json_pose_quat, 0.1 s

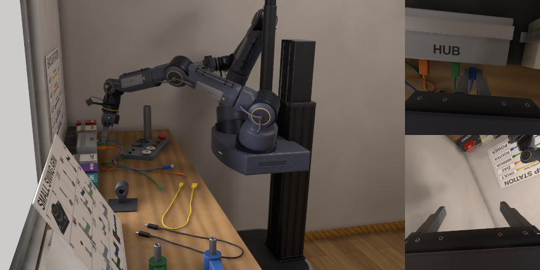R 210 -377 319, 98 -16 -14, 20 92 34, 110. L 633 -119 61, 25 0 -97, 0 -100 0, 14. Base. Camera 646 1603 548, -24 -93 -27, -97 24 1
{"right": {"position": [0.210, -0.377, 0.319], "rotation": [0.652, 0.193, 0.731, 0.060], "gripper": 0.110}, "left": {"position": [0.633, -0.119, 0.061], "rotation": [0.001, -0.992, 0.001, -0.125], "gripper": 0.014}, "base": [0.000, 0.000, 0.000]}

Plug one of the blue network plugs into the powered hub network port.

{"right": {"rotation": [0.653, 0.192, 0.730, 0.060]}, "left": {"position": [0.641, -0.119, 0.061], "rotation": [-0.002, -0.991, 0.003, -0.131], "gripper": 0.008}}
